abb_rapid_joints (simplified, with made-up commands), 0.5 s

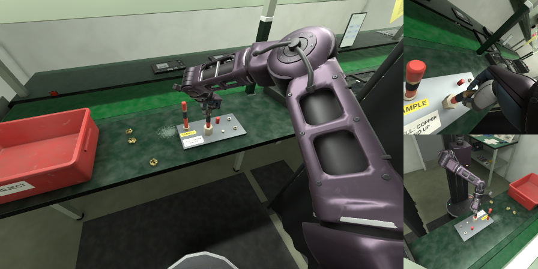R joints 113 13 -133 78 84 -69 109, 610 -120 879, 0 0 -100, 71 -70 0, 9, tips 12 24 104, 13 54 105, 6 37 54, -8 34 49, -18 33 44. Torso joints 550. Camera 123 -20 1275, 68 -10 -72, -15 -99 -1
MoveAbsJ [112.9,13.2,-133.2,77.9,83.6,-69.3,108.8], v10, fine, tool0;
g_MoveTo 8.8;
Set_thumb [11.5,23.9,103.9];
Set_index [12.9,53.6,105.1];
Set_middle [5.7,36.9,53.8];
Set_ring [-7.8,33.6,49.0];
Set_little [-18.1,33.1,44.2];
Set_torso [549.8];

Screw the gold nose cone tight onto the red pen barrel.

MoveAbsJ [108.8,33.3,-122.2,86.4,81.6,-40.3,43.4], v200, fine, tool0;
g_MoveTo 11.2;
Set_thumb [12.4,22.2,104.0];
Set_index [13.0,56.0,105.1];
Set_middle [5.7,36.9,56.8];
Set_ring [-8.8,34.6,53.2];
Set_little [-18.2,33.1,47.4];
